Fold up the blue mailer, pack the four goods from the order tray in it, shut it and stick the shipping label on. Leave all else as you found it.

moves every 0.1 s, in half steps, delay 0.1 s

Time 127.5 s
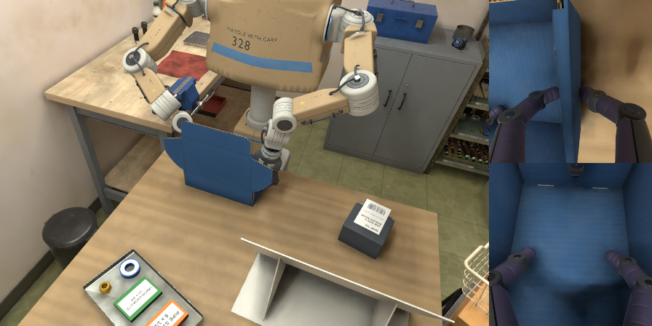C543 R490720468558578477463500407084t500450646i500550647e418648525 L520716455483598506591518464019t500517644i500481645e579622448

R499484502 Lt500490496i500516495
R503460502499500497500e486482496 Li500517495
R510434504496500491500i500498500e478476501 Lt500489496i500518494
R517422503493500484500i500497500 Lt500488495i500520493
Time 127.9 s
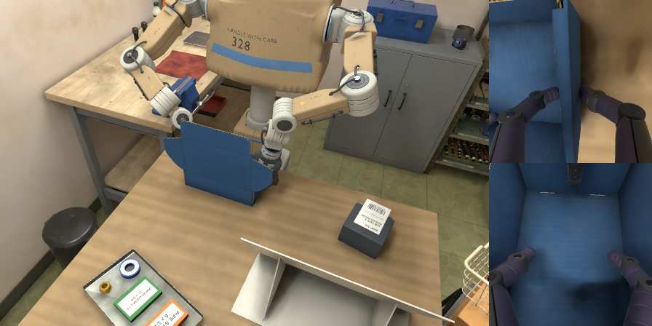C543 R490715468559578477463500407088t500450646i500554647e416647525 L520716455484598506591518464018t500516644i500481645e579622448

R529418502491500476500 L503504502t500487495i500521493
R545432495490500470500i500498500
R561452486488498469500 Lt500486494i500523491
R573470477490498475500i500499500
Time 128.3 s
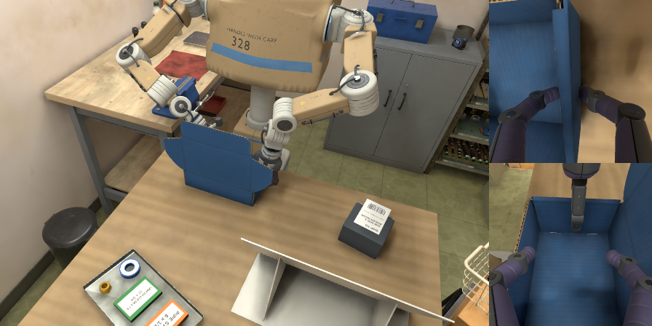C543 R496701467569566472463500407085t500450646i500551647e412645528 L520716455483598506591518464018t500516644i500481645e579622448

R582484473491500480500 Lt500484493i500525490
R581494472494502487500 Lt500483493i500526489
R566506477e550512470
R550512484 Lt500482492i500528488
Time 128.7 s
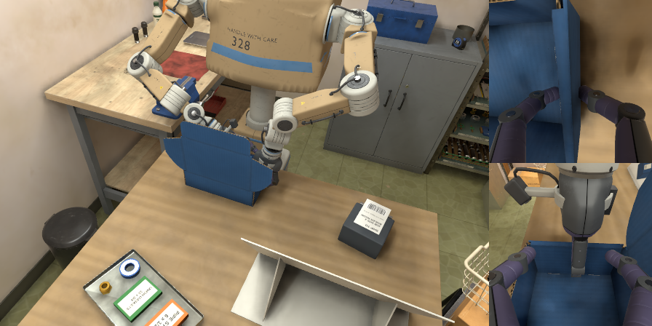C543 R512697461579554469463500407085t500449646i500551647e422651524 L520716455483598506591518464017t500516644i500481645e579622448

R530510490 Lt500482491i500529486
R515506498
R503502502500500500500
R501500503
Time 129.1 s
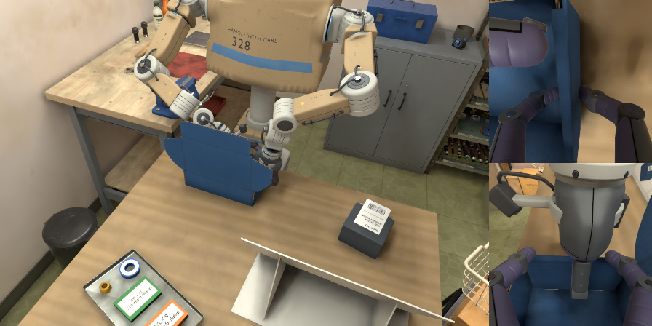C543 R520699458579553469463500407085t500449646i500550647e428652521 L521716455483598507591518464017t500515644i500481645e579622448

hold
hold
R502506501 L503502502t500487494i500522492
R502514501 Lt500490496i500516495
R501516503 Lt500493498i500512497
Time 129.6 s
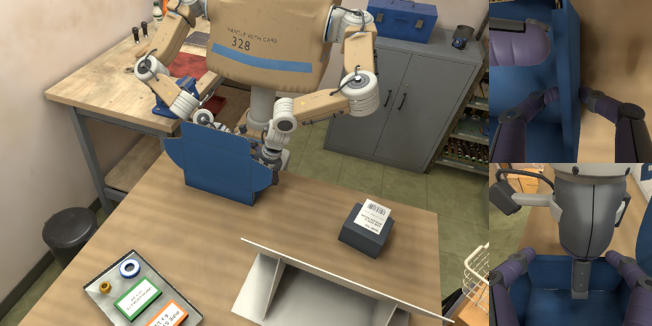C543 R520699458579553469463500407085t500449646i500550647e428653521 L521716455483598506591518464017t500515644i500481645e580622448

R498516503 L504504500t500495499i500510498
R498516503 Lt500496499i500508499
R498516503 L504504500t500497499i500506499
R498518503 L506504499t500498499i500506499
